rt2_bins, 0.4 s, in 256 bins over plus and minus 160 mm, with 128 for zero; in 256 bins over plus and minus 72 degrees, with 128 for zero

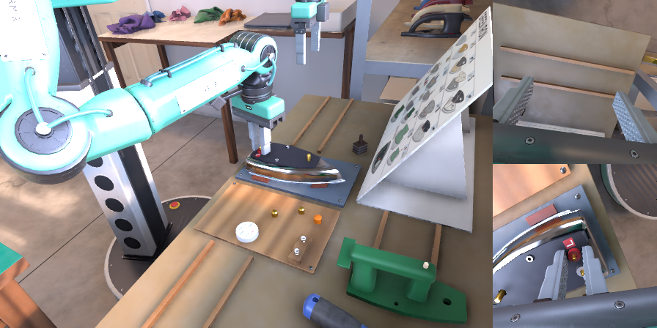R 415 -193 859, 0 0 -100, -81 59 0, 18. L 515 44 987, -1 0 -100, 33 94 0, 91. Base. Camera 528 -794 1254, -20 79 -58, 98 17 -11

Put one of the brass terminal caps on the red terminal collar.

0 128 127 135 128 128 128 192 128 128 128 128 128 128 44 128 128 128
